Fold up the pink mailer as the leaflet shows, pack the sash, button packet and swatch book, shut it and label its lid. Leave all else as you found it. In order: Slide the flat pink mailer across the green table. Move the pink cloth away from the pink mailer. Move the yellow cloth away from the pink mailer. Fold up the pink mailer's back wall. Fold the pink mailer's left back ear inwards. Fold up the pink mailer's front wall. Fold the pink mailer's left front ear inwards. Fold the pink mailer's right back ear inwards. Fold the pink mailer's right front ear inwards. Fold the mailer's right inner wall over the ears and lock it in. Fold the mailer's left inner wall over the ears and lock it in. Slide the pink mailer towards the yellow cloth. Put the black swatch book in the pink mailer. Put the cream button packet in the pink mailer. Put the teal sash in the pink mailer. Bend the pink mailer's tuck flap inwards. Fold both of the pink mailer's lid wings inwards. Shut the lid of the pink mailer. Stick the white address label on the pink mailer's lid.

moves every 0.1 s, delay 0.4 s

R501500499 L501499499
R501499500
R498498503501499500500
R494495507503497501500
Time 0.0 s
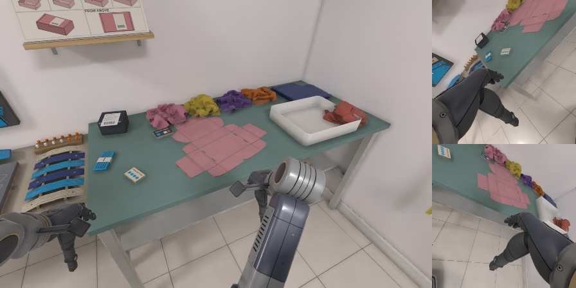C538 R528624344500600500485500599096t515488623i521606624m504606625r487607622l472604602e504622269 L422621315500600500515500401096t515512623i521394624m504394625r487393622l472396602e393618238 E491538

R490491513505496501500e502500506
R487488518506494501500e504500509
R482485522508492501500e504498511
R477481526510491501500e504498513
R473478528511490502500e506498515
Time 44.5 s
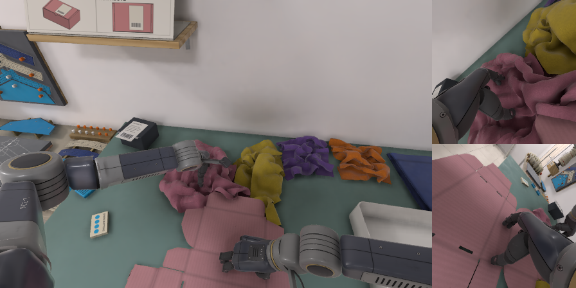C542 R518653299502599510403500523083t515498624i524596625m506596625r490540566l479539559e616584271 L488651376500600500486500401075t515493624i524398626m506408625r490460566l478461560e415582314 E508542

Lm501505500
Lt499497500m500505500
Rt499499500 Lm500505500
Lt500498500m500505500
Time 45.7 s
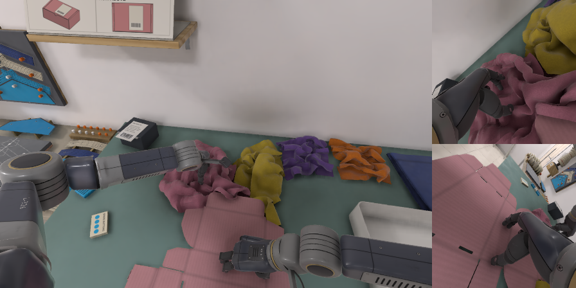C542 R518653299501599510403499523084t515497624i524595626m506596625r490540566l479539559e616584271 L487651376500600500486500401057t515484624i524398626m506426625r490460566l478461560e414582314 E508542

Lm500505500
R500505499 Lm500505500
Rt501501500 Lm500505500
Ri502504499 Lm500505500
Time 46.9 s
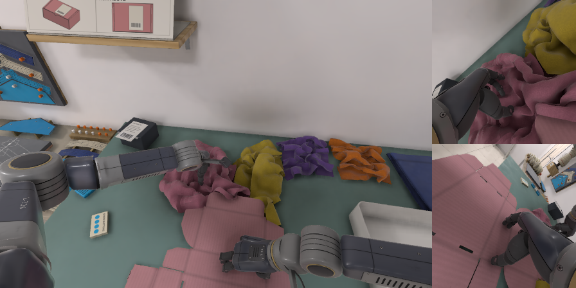C542 R518653299501599510403499523084t515497624i524597625m506596625r490540566l479539559e616584271 L487651376500600500486500401051t515487624i524398625m506444625r490460566l478461560e414582314 E508542

Ri501502500 Lt500497500i500499500m500501499
Lt501491500i500503501m499503498r500499499l501500499
Lt501485499i499506502m499504497r500500497l501500497
Lt501485498i499507502m499506497
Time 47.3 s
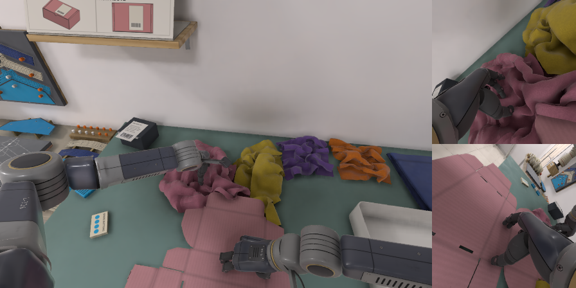C542 R518653299502599510403499523084t515497624i524597625m506596625r490540566l479539559e616584271 L487651376500600500486500401048t515487624i524398625m506450626r490460566l478461560e414582314 E508542

Lt500489498i500507501m500506498r500500497
Rt502502500i501502500 Lt500493498i500506500m500505499r500500497l501500498
Lt500496499l501500498
Lt499504502i500494498m501496503r500500504l500500503
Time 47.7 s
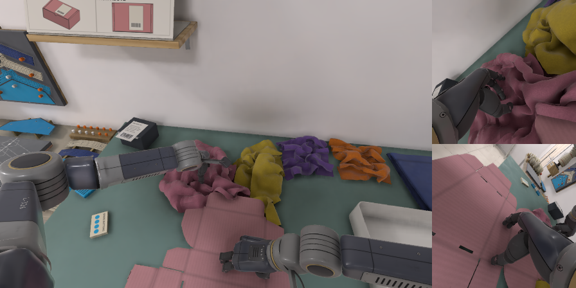C542 R518653299502599510403499522084t515497625i524596625m506596625r490540566l479539559e616584271 L487651376500600500486500401034t516477624i523402627m506454623r490460564l479461558e414582314 E508542

R500505499500500498500i501501500 Lt499503502i500497498m501495503
Lt499502502i500499499
Lt500498501m500498501
R499500499500500500500 Lt500496501i500504500
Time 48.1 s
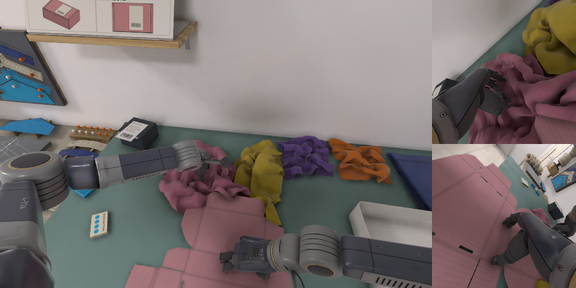C542 R518653299501599510403499522084t515497624i524596625m506596625r490540566l479539559e616584271 L487651376500600500486500401019t516468622i523409627m506459622r490460561l479461555e414582314 E508542

Lt500496500
Lt500495500i500504500
R500500499t501503500i499499500 Lt500495500i500504500
Li500504500
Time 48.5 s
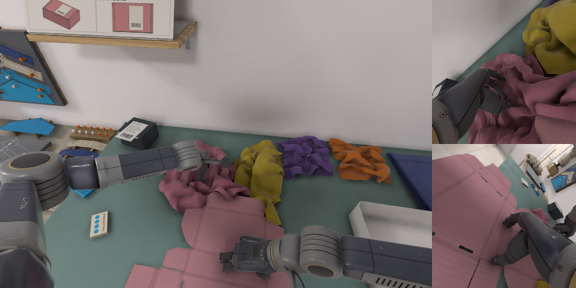C542 R518653299501599510403499522084t515497624i524597625m506596625r490540566l479539559e616584271 L487651376500600500486500401025t515470624i523406626m506454625r490460566l479461559e414582314 E508542

Ri499498500 Lt500495500i500504500
Lt500495500i501504500
Lt500495500i501504500
R499501499t501502501 Lt500494500i500504500
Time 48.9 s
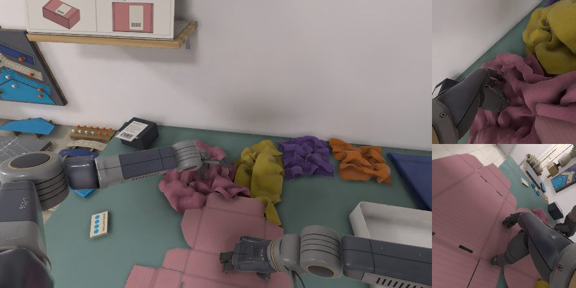C542 R518653298501599510403499522084t515498624i524597625m506596625r490540566l479539559e616584270 L488651375500600500486500401017t515465625i523412626m506454625r490460566l479461559e415582314 E508542

R500503499500500499500 Lt499492499i500505500
R501505499500500498500i500499501 Li500505500
Lt499493499i500505500
Rt501502500 Li500505500
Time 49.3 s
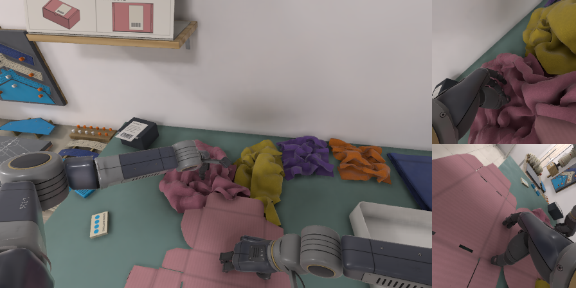C542 R518653298501599510403499522083t516498624i524596625m506596625r490540566l479539559e616584270 L488651375500600500486500401012t516461625i524416626m506452626r490460566l479461559e415582314 E508542

Li500505500
Rt501501500 Li500505500
Ri501499500 Li500506500
Li500506500
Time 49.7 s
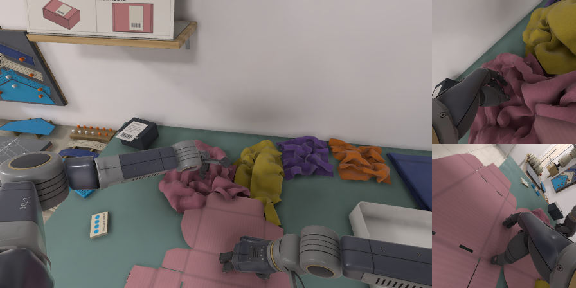C542 R518653299501599511402499522082t515498625i523596626m506596625r490540566l479539559e616584271 L487651376500600500486500401007t516458626i524422626m507451627r490460566l479461559e415582314 E508542

L500499500i500506500
Li500506500
Li500506500
Rt500501500 Li500506500
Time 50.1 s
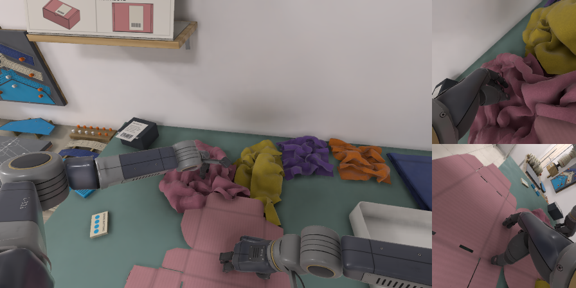C542 R518653299501599510403499522083t515498624i523596626m506596625r490540566l479539559e616584271 L488651376500600500486500401003t516457626i524429626m507450627r490460566l479461559e415582314 E508542

Ri501499500 Li500506500
Li500506500
Rt500501501 Li500506500
Li500506500
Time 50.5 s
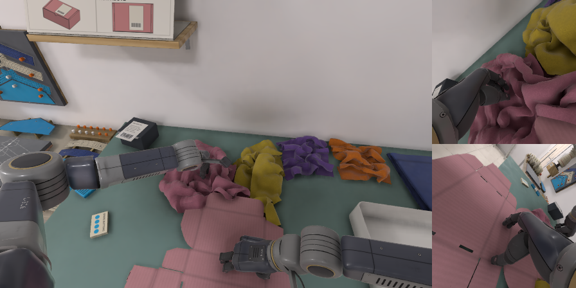C542 R518653299501599510403499522083t515498624i523596625m506596625r490540566l479539559e616584271 L488651376500600500486500401000t516457626i524436626m507450627r490460566l479461559e415582314 E508542

Li500506500
Li500507499
Ri502500500 Li500507499
L499497500t499494498i499503499
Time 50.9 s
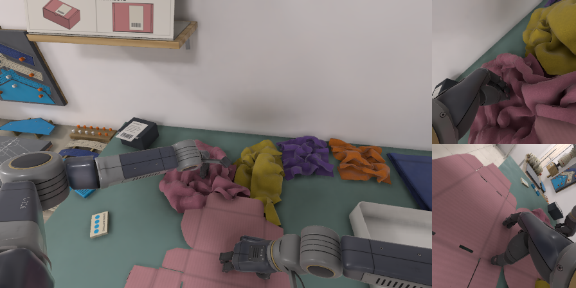C542 R518653299501599510403499522083t515498625i523596625m506596625r490540566l479539559e616584271 L488651376500600500486500401000t516457626i524443626m507450627r490460566l479461559e415582314 E508542

Rt500500499 L499488500t500488496i498504498m499507497r500500499l500500499
L500478501t501482494i497506497m499509495r500500497l500500497
R501505499 L500475502t501480493i498507497m499510495l501500497
L500474503r500500497e500486503
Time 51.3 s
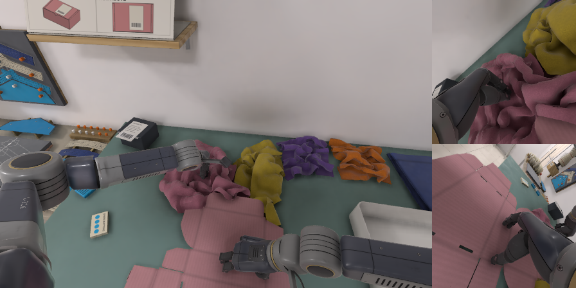C542 R518653299502599510403499523082t515498625i524596625m506596625r490540566l479539559e616584271 L488651376500600500486500401000t516458626i525449626m507450627r490460566l479461559e415582314 E508542

Ri501499501 L500475505t499498499i500501500m499498499r500500497l501499498e502485504
L500476508t499501499i499500500m498498499r500499498l500499499e503486504
L500477510t499501498i500501500m497498499r500499501l500500501e504487504
Rt499500500 L500478511i500501500r500500503l500501503
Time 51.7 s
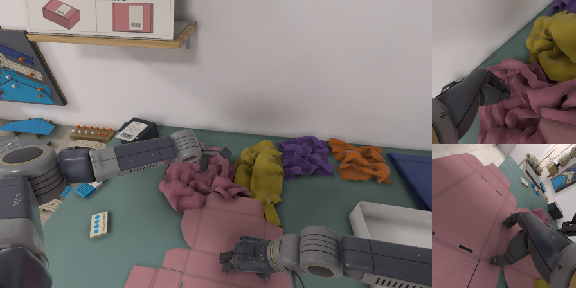C542 R518653299501599510403499523083t515498624i524596625m506596625r490540566l479539559e616584271 L487642377500600500486500401000t516456625i524449625m508451627r490460563l479461557e414579314 E508542

L499478512t500497498i500502499m499501499
L499480511t500495498i499503499m500502499r499500500l500500501
Ri501500500 L500488506t501492497i499504498m500503498l500500498
Rt499501501 Lt501495499i499503499m500502499r500499498
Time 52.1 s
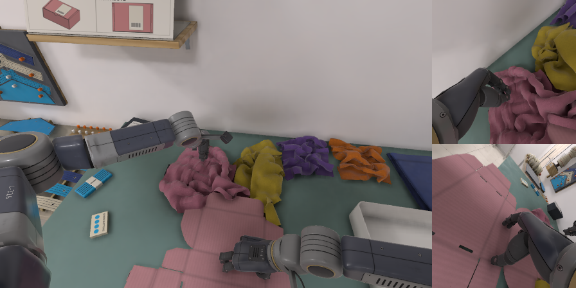C542 R518653299501599510403499523083t515498624i524596626m506596625r490540566l479539559e616584270 L488631381500600500486500401000t516458625i524448626m506449626r490459562l479460556e414572316 E508542

Lr500499498l500499498
Lr500499498
Rt499500500
Ll501500499
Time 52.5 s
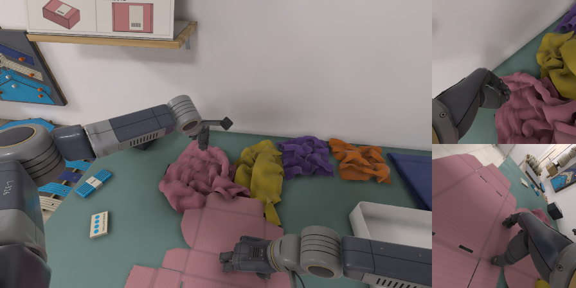C542 R518653299501599510403498523083t515498624i524595626m506596625r490540566l479539559e616584270 L488625384500600500486500401000t516457624i524449625m505450625r490460563l479461557e416569317 E508542

L500503499500503500500t500501500i500498500m501497501l501500500
L501507497500508500500t500517502i501484502m502482503r500500502l500500501
Ri501501499 L502509496500511500500t500532501i501469501m501468501l500501504
L503509496500511500500t500536500i500471500m500467500e497505498
L503509496500511500500i498479498m499477498r500500502e497504498
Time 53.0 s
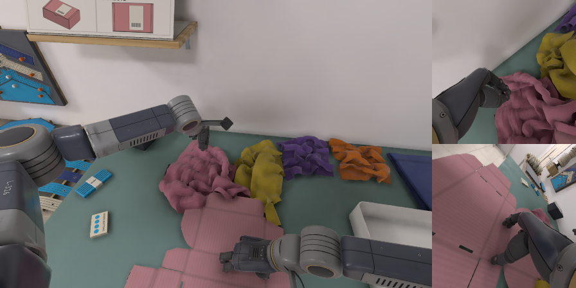C542 R518653299501599510403499523083t515498625i524595626m506596625r490540566l479539559e616584271 L488625384500600500486500401000t516457624i524449626m505450625r490459561l478460555e416569317 E508542

L503509496500512500500t499512498i499489498r500500502e496506497
L503510496500511500500t499504499i499494499e498507498
Rt499500499 L502510496500511500500e498507498
Ri502500501 L503509496500511499500r500501501e498507498
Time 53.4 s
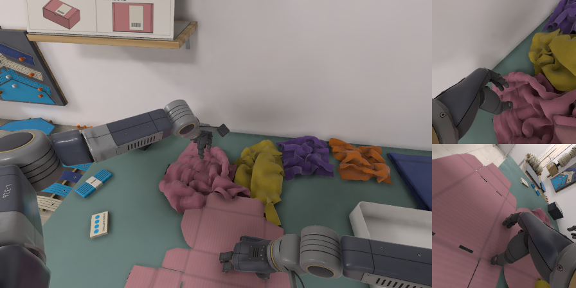C542 R518653299502599510403499523083t515498625i524596625m506596625r490540566l479539559e616584271 L489628383500600500472500404045t516483626i525423627m507422627r490459563l478461558e414571316 E508542

L503509496500511499500
Rt499500500 L502509496500512500500r500501501
L502509496501512500500
L503509496501511500500
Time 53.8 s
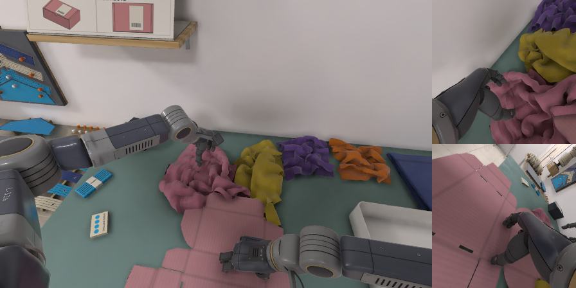C542 R518653299502599510403499523083t515498625i524596625m506596625r490540566l479539559e616584271 L490633382499600500455500411068t515495624i524412625m506411625r490459565l478461559e413574315 E508542

L502509496500511500500
L503510496500511500500
L503510496500511500500
L502512497500508500500
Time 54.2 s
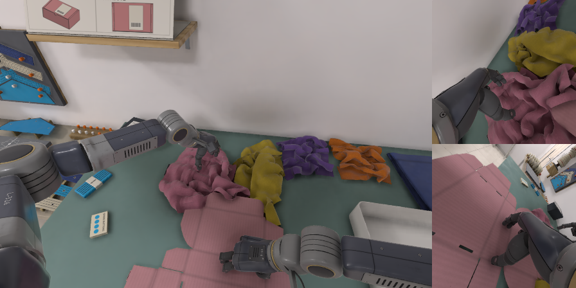C542 R518653299501599510403499523083t515498624i524596625m506596625r490540566l479539559e616584270 L491637380500600500440500420068t515495624i523412625m506411625r490460566l478461559e412577314 E508542

Ri501501500 L500515498e504508500
L500517499e504507500
L500518499e504508500
Rt500500501 L500515499
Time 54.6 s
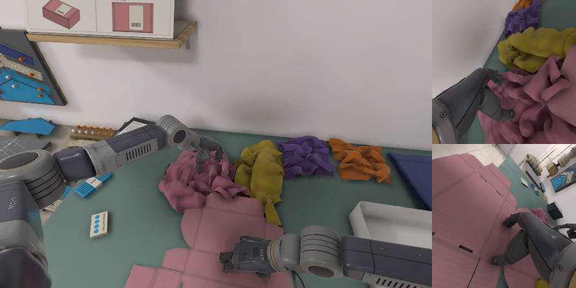C542 R518653299501599510403499523083t515498624i524596626m506596625r490540566l479539559e616584270 L493642379500600500427500431068t515495624i523412625m506411625r490460566l478461559e413581313 E508542

L499509500
L499506500
Rt501499500 L500505499
L500504499
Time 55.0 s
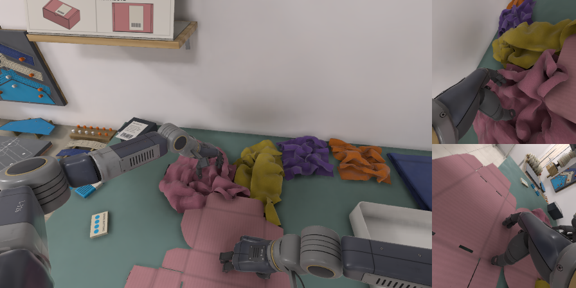C542 R518653299501599510403499523083t514498624i524596626m506596625r490540566l479539559e616584270 L493649379500600500425500434068t515495624i523412625m506411625r490460566l478461559e414585313 E508542

hold
hold
Rt501499499 Lt500494500i500505500m500505500
hold
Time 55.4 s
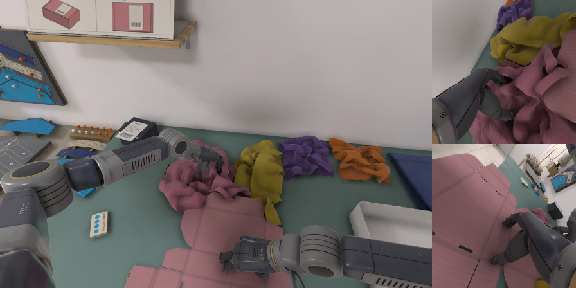C542 R518653299501599510403499523082t515498625i524596626m506596625r490540566l479539559e616584271 L493652379500600500425500433068t515495624i523412625m506411625r490460566l478461559e415587312 E508542

Lt500494500i500505500
Lt500495500i500505500m500505500
Rt501499500 Lt500495500i500505500m500505500
Li500505500m500505500
Lt500496500i500505500m500505500
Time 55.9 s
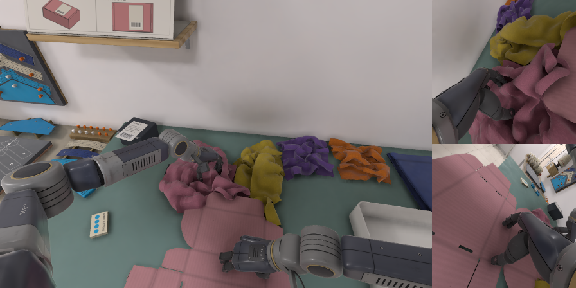C542 R518653299501599511403499522083t515498624i524596626m506596625r490540566l479539559e616584271 L493653379500600501425500433062t515492624i523415625m506414625r490460566l478461559e415587312 E508542

L500500499t500496500i500505500m500505500
Lt500496500i500505500m500505500
Lt500496500i500505500m500505500
Lt500496500i500505500m500505500
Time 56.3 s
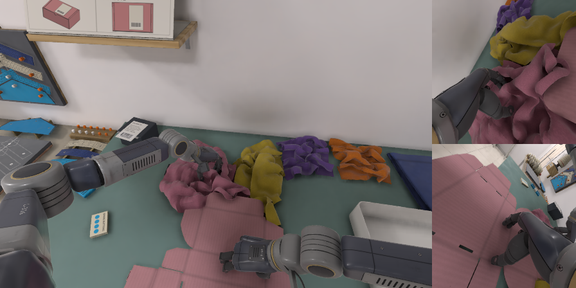C542 R518653299501599511403499522083t515498624i524596626m506596625r490540566l479539559e616584271 L493653379500600500425500433051t515486624i523420625m506420625r490460566l478461559e415587312 E508542

Lt500496500i500505500m500505500
Ri501502499 Lt500496500i500505500m500505500
Lt500496500i500505500m500505500
Lt500496500i500505500m500505500
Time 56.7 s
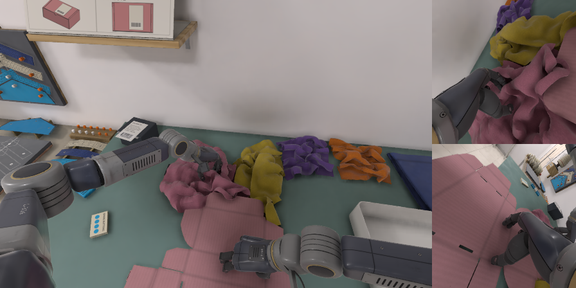C542 R518653299501599511403499522083t515498624i524596626m506596625r490540566l479539559e616584271 L493653379500600500425500433042t515483624i523426625m506425625r490460566l478461559e415587312 E508542

Ri501501500 Lt500496500i500505500m500505500
Rt502499500 Lt500496500i500505500m500505500
Lt500496500i500505500m500505500
Lt500495500i500506500m500505500
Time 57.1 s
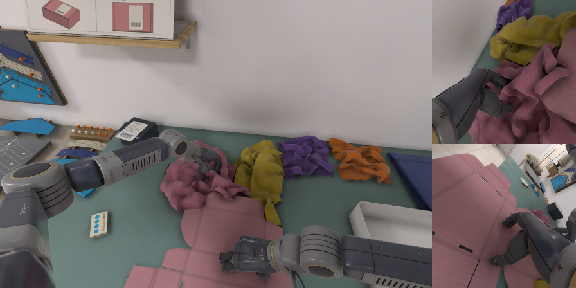C542 R518653299501599510403499522083t515498624i524596625m506596625r490540566l479539559e616584271 L493653379500600500425500433032t515479624i524432625m506431625r490460566l478461559e415587312 E508542

Lt500495500i500506500m500505500
Lt500495500i500506500m500505500
Lt500495500i500506500m500505500
Lt500494500i500506500m500506500
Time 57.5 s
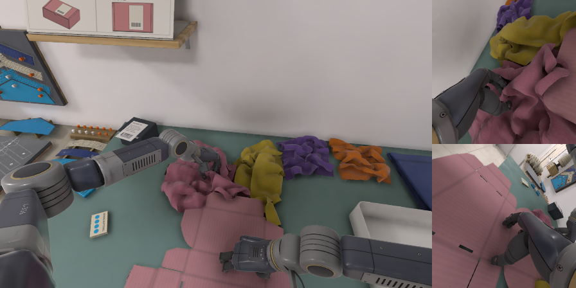C542 R518653299501599510403499522083t515498624i524596625m506596625r490540566l479539559e616584271 L493653379500600500425500433022t515475624i524437626m506437625r490460566l478461559e415587312 E508542

Ri501501501 Lt500494500i500507500m500506500
Lt500494500i500507499m500506500
Rt502499501 Lt500493499i500506498m500506499
Lt500492499m500506499
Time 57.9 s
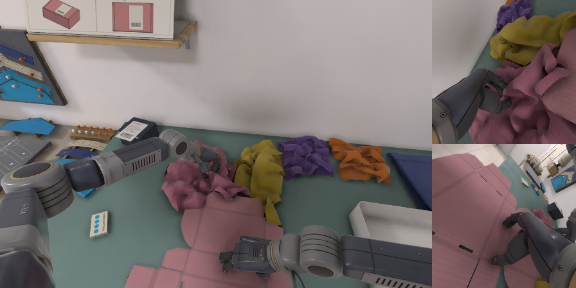C542 R518653299501599511403499522083t515498624i524596625m506596625r490540566l479539559e616584271 L493653379500600500425500433012t515470625i524444626m506443626r490460566l478461559e415587312 E508542

Lt501495499m500502499
Rt501498500 Lt502478492i496509496m499510494r500500498l500500499
Ri501502499 Lt505463482i493517493m498517489r500500497l501500497
Rt501498499 Lt507455474i492522489m498522485
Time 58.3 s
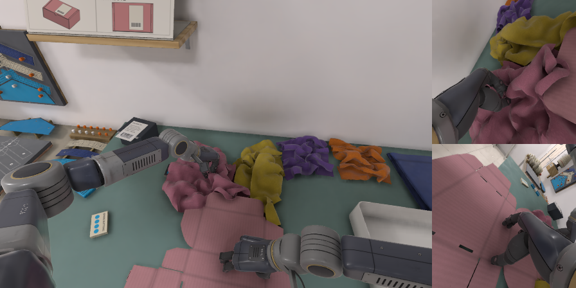C542 R518653299501599511403499522083t515498624i524596626m506596625r490540566l479539559e616584271 L493653379500600500425500433002t515467625i524450626m506448626r490460566l478461559e415587312 E508542

Lt507456474r500500497
Lt507456474r500500497l501499498
Li492522488l500500498
Lm498522486r500500497l500500498
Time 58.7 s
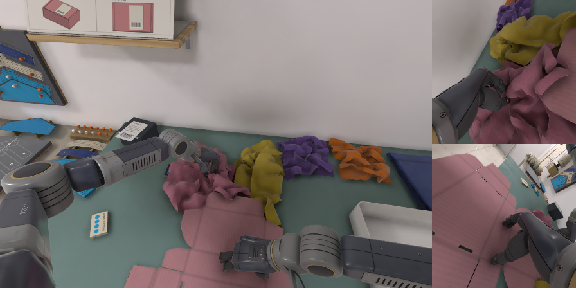C542 R518652299501599511403499522082t515498625i524595626m506596625r490540566l479539559e616584271 L493653379500600500425500433000t514464625i524451625m506449626r490460564l478461558e415587312 E508542

Li492522488l500500498
Lr500499497l500499498
Ll500499498
Rt501498499 Lr500499498l500499498
Lr500499498
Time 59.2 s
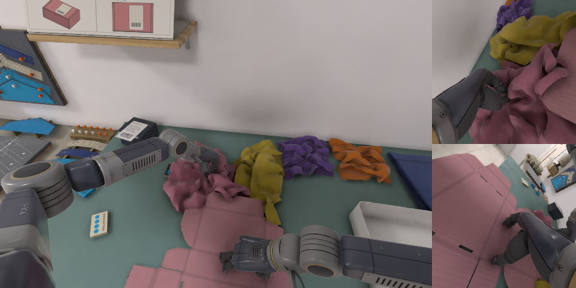C542 R518653299501599510403499522083t515498625i524596625m506596625r490540566l479539559e616584271 L493653379500600500425500433000t514463624i524451625m506450625r490460560l479460554e415587312 E508542

Ll500499499
L500498499r499499499
L499489500501500499500r499498499
Rt500499500 L499481500501499498500
L499477500502498498500
L499476501502497498500e494488500
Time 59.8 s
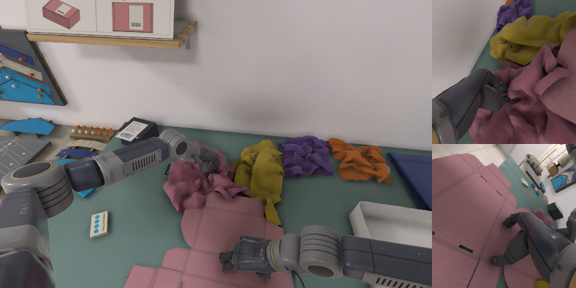C542 R518653299501599511403499522084t515497624i524596625m506596625r490540566l479539559e616584271 L493653379500600500425500433000t514463624i524452625m506450625r490459556l478459551e415587312 E508542

L499477502502497498500e496489501
Rt500499501 L499478502502498498500e496491500
L499478503501498498500e496491500
L499477504502498498500e498492501
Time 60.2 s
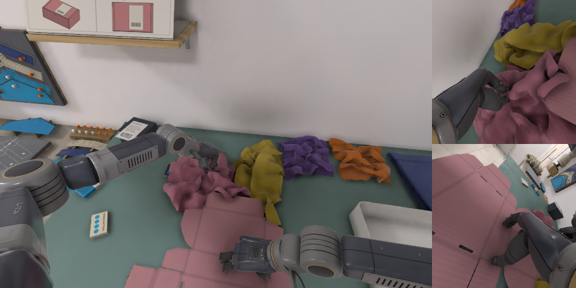C542 R518653299501599510403499522083t515497624i524596625m506596625r490540566l479539559e616584271 L493646379502600502426503432000t514463624i524452625m506450625r490457556l478458551e412585312 E508542

L499477505502498498500e497491500
L499480504502498498500
L499488502
hold
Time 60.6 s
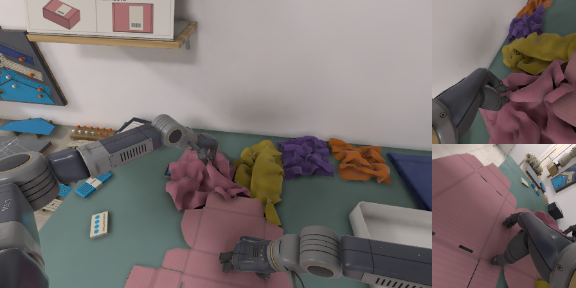C542 R518653299502599510403499522083t515498625i524596625m506596625r490540566l479539559e616584271 L493636380505600505429507430000t514463624i524452625m506450625r490457556l478458551e410580312 E508542

Rt500498499
hold
Ri501502500
Rt500499499
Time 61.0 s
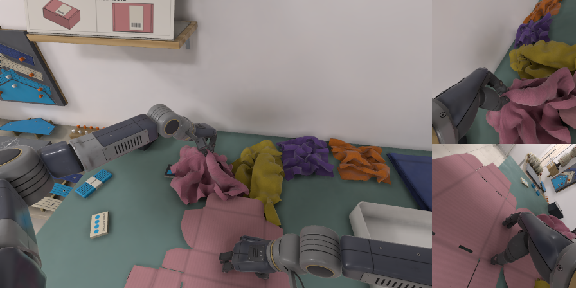C542 R518653299502599510403499522083t515498625i524596625m506596625r490540566l479539559e616584271 L492629382507599508431511428000t514463624i524452625m506450625r490457556l478458551e409577312 E508542

hold
L500493503501499499500
L500483508502498498500
L500476511503497498500
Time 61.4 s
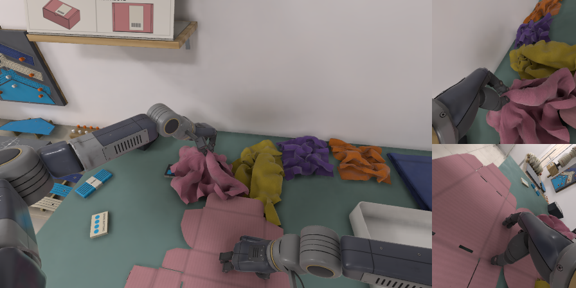C542 R518653299501599510403499522083t515498624i524596625m506596625r490540566l479539559e616584271 L492629383507599508431510428000t514463624i524452625m506450625r490457556l478458551e409577312 E508542

L500475513504496497500
L499478515504496497500e503492503
L499480519504496497500e505492504
L499485522504496497500e508497505
